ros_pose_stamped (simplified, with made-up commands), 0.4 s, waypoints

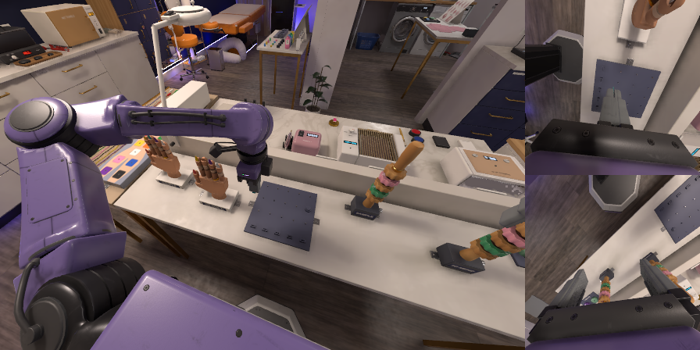R 320 -300 395, 0 0 -100, 50 87 0, 94. L 406 151 199, 0 -1 -100, 100 4 0, 0. Base. Camera 123 26 617, 61 22 -76, 34 -94 0
right_pose: {position: {x: 0.3196, y: -0.2995, z: 0.3946}, orientation: {x: 0.259, y: 0.966, z: 0.001, w: 0.000}}
right_gripper: {position: 0.0940}
left_pose: {position: {x: 0.4062, y: 0.1512, z: 0.1986}, orientation: {x: 0.691, y: 0.723, z: -0.004, w: 0.004}}
left_gripper: {position: 0.0005}
base: {forward: 0.0000, left: 0.0000, turn_left: 0.000}

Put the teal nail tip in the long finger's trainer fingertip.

right_pose: {position: {x: 0.3197, y: -0.2994, z: 0.3948}, orientation: {x: 0.259, y: 0.966, z: 0.000, w: 0.000}}
left_pose: {position: {x: 0.4250, y: 0.2735, z: 0.2692}, orientation: {x: 0.691, y: 0.723, z: -0.003, w: 0.001}}
left_gripper: {position: 0.0000}
